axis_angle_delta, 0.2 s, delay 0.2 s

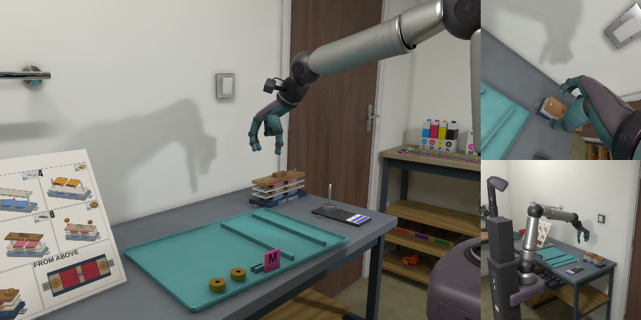R 612 44 176, 0 -3 -100, 100 0 0, 59, tips 15 10 124, 24 84 125, 6 84 126, -10 40 66, -22 39 60. Base. Camera -50 785 355, 70 -68 -21, -70 -72 0

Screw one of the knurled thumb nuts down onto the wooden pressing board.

position: -6.2 9.2 -1.6; rotation: 0.62 0.78 -0.05 0.5; thumb: 0.0 0.0 0.0; index: 0.0 0.0 0.0; middle: 0.0 0.0 0.0; ring: 0.0 0.0 0.0; little: 0.0 0.0 0.0
base: 0.0 0.0 0.0
